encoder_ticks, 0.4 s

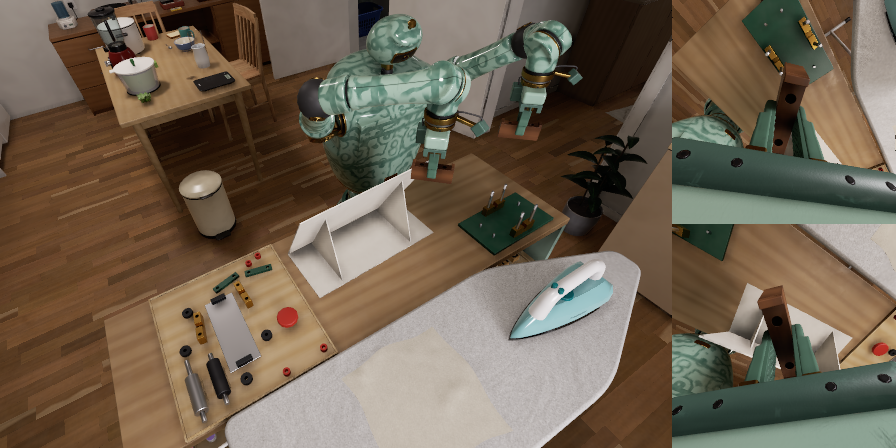R joints 148 24 -114 73 -94 124 -44, 530 -164 329, 0 0 -100, 69 -72 0, 19. L joints 140 21 -99 71 -108 134 45, 525 127 334, 0 0 -100, 68 -73 0, 19. Torso joints 239. Base. Camera 1047 -680 889, -63 30 -72, 49 87 -6
3732,2316,752,2879,984,3464,1553,19,3644,2289,923,2861,821,3576,2563,19,239,0,0,2048

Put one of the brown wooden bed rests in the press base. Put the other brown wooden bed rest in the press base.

3731,2315,752,2878,984,3465,1552,0,3637,2287,925,2862,822,3568,2554,0,239,0,0,2048
